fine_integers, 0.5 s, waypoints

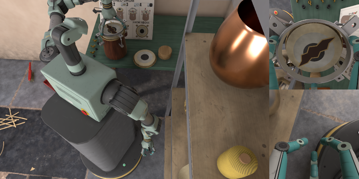R 88 -314 333, -34 -25 -91, -28 95 -15, 36, tips 0 -26 146, 22 13 147, -22 13 147. L 513 252 1007, -1 0 -100, 55 83 -1, 142, tips 0 90 141, 78 -45 141, -80 -46 139. Base. Camera -223 -482 1839, 42 33 -85, 56 -83 -4
8809,-31419,33297,3524,-27264,2905,3560,0,-2572,14644,2230,1294,14672,-2248,1286,14668,51267,25178,100715,-9045,-29998,54,14210,0,9018,14103,7847,-4537,14085,-8049,-4619,13911,0,0,0

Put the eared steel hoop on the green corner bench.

8797,-31399,33307,3523,-27274,2907,3582,0,-2570,14699,2297,1303,14659,-2202,1303,14659,52299,26203,103357,-9070,-30093,120,14210,0,6118,14903,3274,-2108,14977,-3449,-2119,14911,-3,11,5
